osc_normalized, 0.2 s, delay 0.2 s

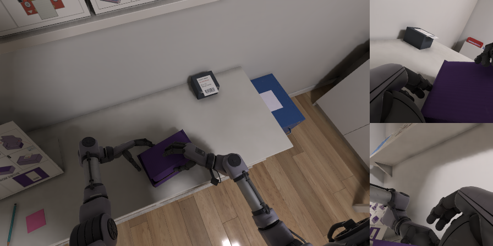R 383 -45 951, 21 85 -48, 76 16 63, 64, tips 15 7 125, 24 86 125, 5 86 125, -14 86 122, -36 86 109. L 468 49 875, -64 -54 -54, -65 76 0, 96, tips 15 12 123, 26 -106 124, 5 -106 126, -16 -106 122, -40 -102 103. Base. Camera 215 -26 1662, 38 -18 -91, -42 -91 0

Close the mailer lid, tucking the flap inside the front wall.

[0.017, -0.005, -0.036, 0.000, 0.162, 0.029, -0.10, 0.000, 0.000, 0.000, 0.000, 0.000, 0.000, 0.000, 0.000, 0.000, 0.000, 0.000, 0.000, 0.000, 0.000, 0.000, 0.000, 0.000, 0.000, 0.000, 0.000, 0.000, -1.00, 0.000, 0.000, 0.000, -0.001, 0.007, -0.003, 0.000, 0.000, 0.000, 0.000, 0.000, 0.000, 0.000, 0.000, 0.000, 0.000, 0.000, 0.000]
